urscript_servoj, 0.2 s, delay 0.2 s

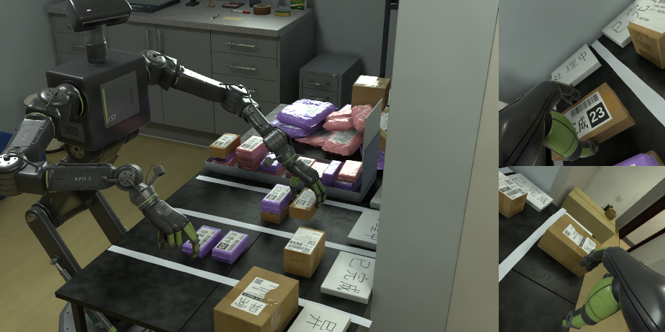R joints 68 65 -73 100 57 -53 36, 560 -327 185, 8 1 -100, 99 9 8, 84, tips 15 -3 125, 23 96 125, 6 96 125, -10 40 66, -21 39 59. L joints 61 35 -73 72 35 -54 54, 648 230 70, 7 2 -100, -99 -10 -7, 64, tips 15 -9 124, 24 -88 125, 6 -88 125, -10 -42 56, -22 -41 51. Torso joints 415. Base. Camera 1407 -1339 1073, -47 76 -45, 85 52 -2
servoj([1.1924, 1.1298, -1.2724, 1.7387, 1.0034, -0.9282, 0.6354]) # right
rq_move(33) # right
set_thumb([0.015, -0.003, 0.125]) # right
set_index([0.023, 0.096, 0.125]) # right
set_middle([0.006, 0.096, 0.125]) # right
set_ring([-0.010, 0.040, 0.066]) # right
set_little([-0.021, 0.039, 0.059]) # right
servoj([1.0644, 0.6105, -1.2806, 1.2613, 0.6129, -0.9386, 0.9396]) # left
rq_move(85) # left
set_thumb([0.015, -0.009, 0.124]) # left
set_index([0.024, -0.088, 0.125]) # left
set_middle([0.006, -0.088, 0.125]) # left
set_ring([-0.010, -0.042, 0.056]) # left
set_little([-0.022, -0.041, 0.051]) # left
set_torso([0.415])
set_base([0.000, 0.000, 0.0000])

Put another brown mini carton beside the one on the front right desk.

rq_move(32) # right
set_index([0.023, 0.097, 0.126]) # right
servoj([1.0424, 0.6036, -1.2805, 1.2387, 0.5967, -0.9001, 0.9399]) # left
rq_move(123) # left
set_thumb([0.017, -0.043, 0.117]) # left
set_index([0.023, -0.069, 0.124]) # left
set_middle([0.006, -0.070, 0.122]) # left
set_little([-0.021, -0.040, 0.052]) # left
set_base([0.000, 0.000, 0.0002])
